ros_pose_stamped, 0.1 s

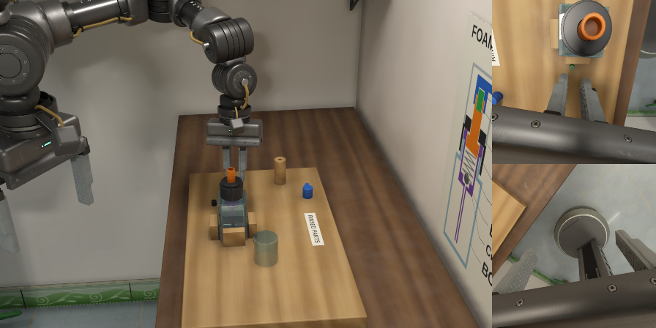R 360 -180 344, 0 0 -100, -42 -91 0, 110. L 520 312 130, -1 -16 -99, -100 4 0, 18. Base. Camera 682 -754 738, -11 87 -47, 99 11 -3
right_pose: {position: {x: 0.3598, y: -0.1797, z: 0.3435}, orientation: {x: 0.976, y: -0.217, z: 0.001, w: 0.001}}
right_gripper: {position: 0.1100}
left_pose: {position: {x: 0.5205, y: 0.3118, z: 0.1299}, orientation: {x: 0.692, y: -0.717, z: 0.056, w: 0.059}}
left_gripper: {position: 0.0178}
base: {forward: 0.0000, left: 0.0000, turn_left: 0.000}

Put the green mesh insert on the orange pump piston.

right_pose: {position: {x: 0.3599, y: -0.1800, z: 0.3433}, orientation: {x: 0.976, y: -0.217, z: 0.001, w: 0.001}}
left_pose: {position: {x: 0.5213, y: 0.3117, z: 0.1179}, orientation: {x: 0.753, y: -0.652, z: 0.063, w: 0.057}}
base: {forward: -0.0002, left: 0.0000, turn_left: 0.000}
